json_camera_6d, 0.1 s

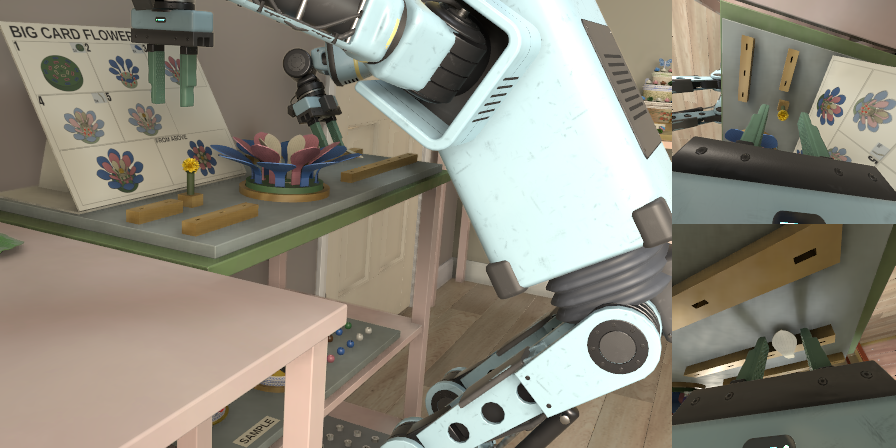R -7 -175 1680, 37 93 -8, 60 -17 78, 46. L -237 -184 1050, -5 97 25, -89 -16 43, 42. Base. Camera 1085, 5 -97 -25
{"right": {"position": [-0.007, -0.175, 1.680], "rotation": [-0.710, 0.336, 0.619, 0.601, -0.168, 0.781], "gripper": 0.046}, "left": {"position": [-0.237, -0.184, 1.050], "rotation": [-0.454, 0.201, -0.868, -0.889, -0.158, 0.429], "gripper": 0.042}, "base": [0.000, 0.000, 0.000]}

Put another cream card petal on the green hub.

{"right": {"position": [-0.007, -0.175, 1.680], "rotation": [-0.710, 0.336, 0.619, 0.601, -0.167, 0.781], "gripper": 0.043}, "left": {"position": [-0.237, -0.184, 1.050], "rotation": [-0.454, 0.201, -0.868, -0.889, -0.158, 0.429], "gripper": 0.042}, "base": [0.000, 0.000, 0.000]}
